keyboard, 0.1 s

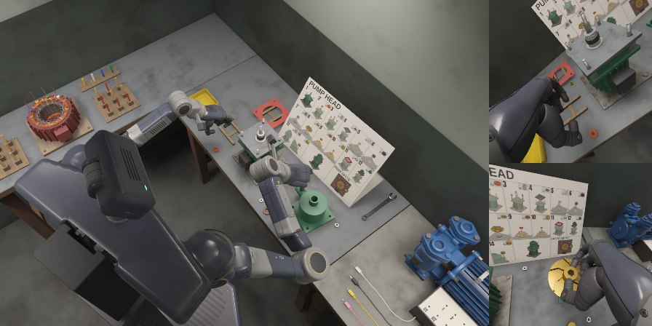R 136 1261 711, -1 94 33, 100 0 4, 10, tips 17 29 107, 18 63 109, 6 45 63, -10 43 56, -22 41 51. L -138 1317 945, 5 100 -5, -88 2 -48, 22, tips 16 -21 106, 17 -73 108, 6 -44 74, -10 -40 66, -22 -40 59. Base. Camera 1466, -3 86 52, 100 3 0

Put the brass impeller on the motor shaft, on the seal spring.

R> a12 r6 w20 q2 x10 L> a8 f20 w2 i1 e1 little 1 1 1
